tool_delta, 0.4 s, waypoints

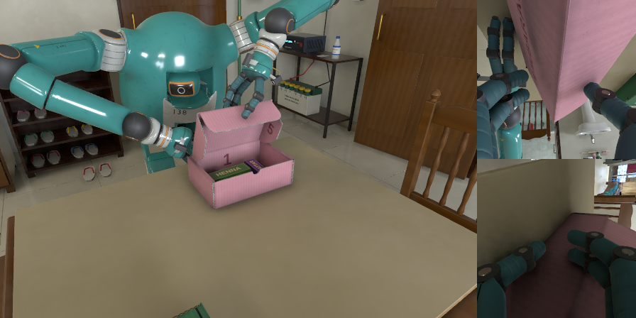R -70 416 826, 82 50 27, 47 -87 16, 23, tips 0 -21 145, 12 20 146, -12 20 147. L -1 258 767, -43 83 -35, 49 -11 -86, 60, tips 0 39 145, 12 -38 146, -12 -38 147. Base. Camera 475, 0 46 89, 100 0 0

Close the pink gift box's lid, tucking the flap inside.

R500500500500500500501t500500500i500500500m500501500 L522521535511508494501t500499501i500500501m500500500 B500500500
